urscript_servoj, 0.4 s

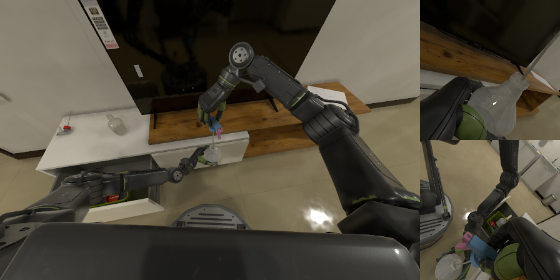R joints 73 16 -63 78 104 -92 -64, 447 6 745, -1 0 -100, -56 83 1, 14, tips 16 31 125, 20 60 126, 4 60 125, -12 60 122, -27 57 109. L joints 34 34 -89 84 96 24 32, 440 -6 492, 12 -93 -34, -99 -13 1, 70, tips 14 -4 125, 20 -90 126, 4 -88 125, -12 -88 122, -27 -90 109. Torso joints 182. Base. Camera 93 3 1140, 57 2 -82, 4 -100 0
servoj([1.2791, 0.2873, -1.1001, 1.3589, 1.8108, -1.6077, -1.1090]) # right
rq_move(217) # right
set_thumb([0.016, 0.031, 0.125]) # right
set_index([0.020, 0.060, 0.126]) # right
set_middle([0.004, 0.060, 0.125]) # right
set_ring([-0.012, 0.060, 0.122]) # right
set_little([-0.027, 0.057, 0.109]) # right
servoj([0.5947, 0.5874, -1.5596, 1.4607, 1.6809, 0.4257, 0.5530]) # left
rq_move(69) # left
set_thumb([0.014, -0.004, 0.125]) # left
set_index([0.020, -0.090, 0.126]) # left
set_middle([0.004, -0.088, 0.125]) # left
set_ring([-0.012, -0.088, 0.122]) # left
set_little([-0.027, -0.090, 0.109]) # left
set_torso([0.182])
set_base([0.000, 0.000, 0.0000])

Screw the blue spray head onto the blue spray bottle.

servoj([1.1967, 0.3062, -1.1456, 1.3654, 1.7628, -1.5371, -1.1693]) # right
rq_move(255) # right
set_thumb([0.017, 0.051, 0.118]) # right
set_index([0.020, 0.044, 0.119]) # right
set_middle([0.004, 0.056, 0.124]) # right
set_ring([-0.012, 0.059, 0.121]) # right
servoj([0.5950, 0.5881, -1.5593, 1.4619, 1.6824, 0.4253, 0.5513]) # left
rq_move(108) # left
set_thumb([0.014, -0.022, 0.125]) # left
set_index([0.020, -0.083, 0.126]) # left
set_middle([0.004, -0.082, 0.124]) # left
set_ring([-0.012, -0.083, 0.122]) # left
set_base([0.000, 0.000, 0.0001])
